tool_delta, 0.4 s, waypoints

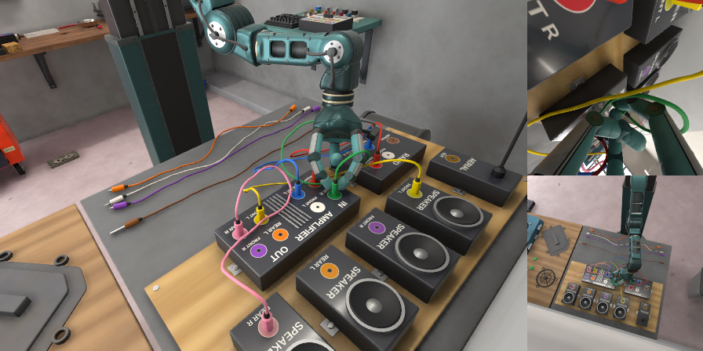R 104 365 433, -13 60 -79, -9 -80 -60, 18, tips 0 30 106, 10 6 150, -10 6 150. Base. Camera 436, -5 61 79, 100 8 0

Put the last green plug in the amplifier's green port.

R499496504501500500507t500500498i508505499m492505499 B500500500
